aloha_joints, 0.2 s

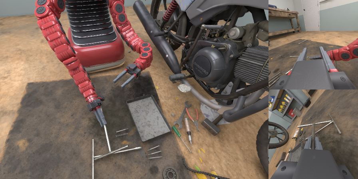R joints 36 22 -21 -11 -1 13 38, 790 -104 106, 92 18 -35, -17 -63 -76, 13. L joints 4 9 9 18 97 -24 -79, 686 28 287, 50 -86 -9, -87 -50 0, 45. Torso joints 22. Camera 1141 -82 794, -59 26 -77, 35 93 4
[0.077, 0.163, 0.153, 0.306, 1.699, -0.416, -1.378, 0.56, 0.628, 0.385, -0.369, -0.189, -0.023, 0.233, 0.665, 0.16, 0.022]

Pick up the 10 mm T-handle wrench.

[0.077, 0.163, 0.153, 0.306, 1.699, -0.416, -1.379, 0.56, 0.586, 0.383, -0.391, -0.190, 0.213, 0.251, 0.531, 0.00, 0.023]
